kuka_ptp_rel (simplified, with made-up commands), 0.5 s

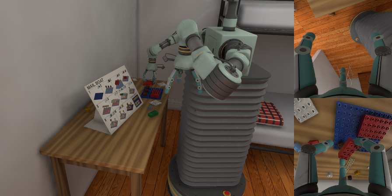R joints 70 76 -93 103 104 -77 -8, 401 -445 80, 4 7 -100, 53 84 8, 63, tips 0 -36 146, 37 19 147, -37 19 147. L joints 86 63 -55 140 -124 145 -67, 300 285 343, 0 0 -100, 0 -100 0, 142, tips 0 82 147, 71 -41 147, -71 -41 147. Torso joints 341. Base. Camera 483 1143 714, -3 -90 -44, -100 2 2

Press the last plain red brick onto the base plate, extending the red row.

R: PTP_REL {A1 -4.41, A2 1.84, A3 -0.74, A4 4.87, A5 -4.54, A6 4.52, A7 -11.22}
R: GRIP(48.4)
R: SET_index({index_x -4.1, index_y -0.9, index_z -1.5})
R: SET_middle({middle_x 4.2, middle_y -0.1, middle_z -2.1})
L: PTP_REL {A1 0.00, A2 -0.03, A3 -0.09, A4 -0.10, A5 -0.07, A6 -0.01, A7 -0.07}
